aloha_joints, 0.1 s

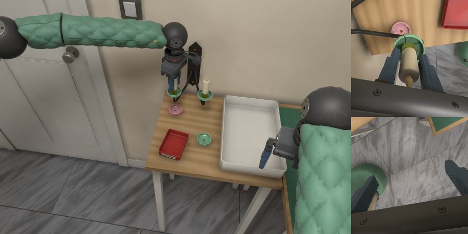R joints -33 88 60 102 93 -116 11, 545 -746 316, 0 0 -100, 0 -100 0, 110. L joints 108 -12 -111 52 -62 82 140, 863 -323 187, 0 0 -100, -99 16 0, 32. Torso joints 560. Camera 164 -612 852, 61 25 -75, 38 -93 0
[1.877, -0.210, -1.935, 0.916, -1.074, 1.423, 2.444, 0.29, -0.576, 1.528, 1.045, 1.777, 1.626, -2.032, 0.187, 1.00, 0.560]

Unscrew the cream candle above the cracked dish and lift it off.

[1.852, -0.204, -1.891, 0.912, -1.124, 1.446, 1.990, 0.29, -0.576, 1.529, 1.045, 1.776, 1.627, -2.031, 0.186, 1.00, 0.560]
